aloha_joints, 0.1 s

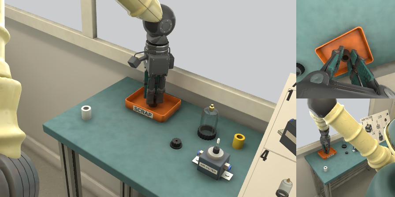R joints 140 -11 -43 117 48 -48 10, 588 -480 843, -1 0 -100, 98 21 -1, 22. Torso joints 459. Camera -217 -425 1353, 84 -4 -54, -2 -100 5
[2.436, -0.191, -0.751, 2.047, 0.831, -0.834, 0.176, 0.19, 0.459]

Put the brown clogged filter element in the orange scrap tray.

[2.433, -0.186, -0.746, 2.051, 0.837, -0.822, 0.171, 0.00, 0.459]
